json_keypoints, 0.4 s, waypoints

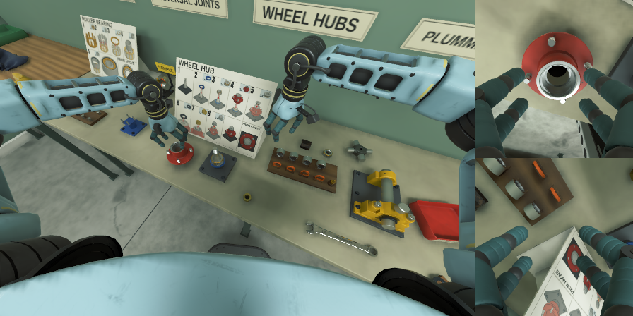R 495 -99 187, 0 0 -100, -64 77 0, 50, tips 19 -33 131, 19 33 131, -19 34 131, -19 -33 131. L 482 285 104, 0 0 -100, 0 -100 0, 58, tips 19 37 131, 19 -37 131, -19 -37 131, -19 37 131. Base. Head 6 57. Camera 124 8 571, 55 5 -84, 10 -100 0
{"right": {"points": [494.9, -99.2, 306.6, 517.6, -125.9, 186.6, 472.6, -72.1, 186.6], "thumb": [18.9, -33.3, 131.0], "index": [18.6, 32.9, 131.2], "middle": [-18.6, 33.5, 131.5], "ring": [-18.6, -32.8, 131.4]}, "left": {"points": [481.9, 285.1, 224.1, 481.6, 246.1, 104.1, 481.6, 324.0, 104.1], "thumb": [18.6, 37.2, 130.9], "index": [18.6, -36.8, 131.0], "middle": [-18.6, -36.8, 131.0], "ring": [-18.6, 36.9, 131.0]}, "base": [0.0, 0.0, 0.000], "head": [0.096, 0.987]}

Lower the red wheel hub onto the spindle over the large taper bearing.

{"right": {"points": [494.9, -99.2, 306.6, 517.7, -126.0, 186.6, 472.5, -71.9, 186.6], "thumb": [18.9, -33.8, 131.1], "index": [18.6, 32.9, 131.3], "middle": [-18.6, 33.4, 131.5], "ring": [-18.6, -32.7, 131.4]}, "left": {"points": [480.9, 279.8, 195.3, 480.7, 240.6, 75.3, 480.7, 319.1, 75.3], "thumb": [18.6, 37.5, 130.9], "index": [18.6, -37.4, 131.1], "middle": [-18.6, -37.4, 131.1], "ring": [-18.6, 37.5, 131.1]}, "base": [0.1, 0.1, 0.000]}
